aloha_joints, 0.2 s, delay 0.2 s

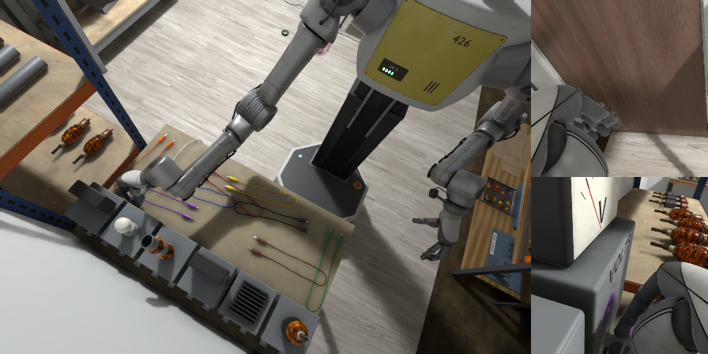R joints 28 18 13 53 -27 -58 100, 700 -585 831, 44 -2 -90, -3 -100 1, 0, tips 18 40 122, 19 61 123, 7 48 68, -12 47 60. L joints -32 26 -20 133 -16 -66 67, 331 327 848, 12 -17 -98, -82 -58 0, 104, tips 9 10 133, 25 -112 135, 7 -113 135, -11 -113 131. Torso joints 840. Base. Camera 763 -117 1720, -38 -12 -92, -48 87 8
[-0.562, 0.450, -0.357, 2.329, -0.271, -1.153, 1.175, 1.00, 0.009, 0.010, 0.133, 0.025, -0.112, 0.135, 0.007, -0.113, 0.135, -0.011, -0.113, 0.131, 0.497, 0.306, 0.231, 0.930, -0.476, -1.015, 1.754, 0.00, 0.018, 0.040, 0.122, 0.019, 0.061, 0.123, 0.007, 0.048, 0.068, -0.012, 0.047, 0.060, 0.840, 0.000, 0.000, 0.000]

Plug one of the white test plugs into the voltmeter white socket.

[-0.559, 0.450, -0.358, 2.327, -0.270, -1.156, 1.174, 1.00, 0.009, 0.010, 0.133, 0.025, -0.112, 0.135, 0.007, -0.113, 0.135, -0.011, -0.113, 0.131, 0.512, 0.309, 0.227, 0.903, -0.480, -1.003, 1.767, 0.00, 0.021, 0.070, 0.106, 0.025, 0.035, 0.105, 0.007, 0.049, 0.067, -0.012, 0.047, 0.060, 0.840, 0.000, 0.000, 0.000]
